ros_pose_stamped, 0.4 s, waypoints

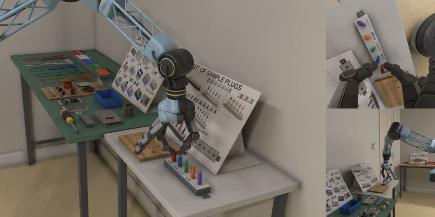R 748 -79 88, 6 -1 -100, -97 23 -6, 14, tips 0 -20 176, 30 124 157, 0 18 178, -30 120 161. Camera 367 -1214 676, 26 90 -36, 96 -27 3
pose: {position: {x: 0.7484, y: -0.0795, z: 0.0881}, orientation: {x: -0.618, y: 0.785, z: -0.022, w: 0.022}}
gripper: {position: 0.0145}
thumb: {thumb_x: 0.0000, thumb_y: -0.0200, thumb_z: 0.1759}
index: {index_x: 0.0303, index_y: 0.1238, index_z: 0.1573}
middle: {middle_x: 0.0000, middle_y: 0.0178, middle_z: 0.1784}
ring: {ring_x: -0.0303, ring_y: 0.1204, ring_z: 0.1608}

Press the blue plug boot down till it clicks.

pose: {position: {x: 0.7381, y: -0.0779, z: 0.0862}, orientation: {x: -0.618, y: 0.784, z: -0.045, w: 0.037}}
gripper: {position: 0.0149}
thumb: {thumb_x: 0.0000, thumb_y: -0.0201, thumb_z: 0.1758}
index: {index_x: 0.0303, index_y: 0.1246, index_z: 0.1566}
middle: {middle_x: 0.0000, middle_y: 0.0179, middle_z: 0.1783}
ring: {ring_x: -0.0303, ring_y: 0.1228, ring_z: 0.1583}
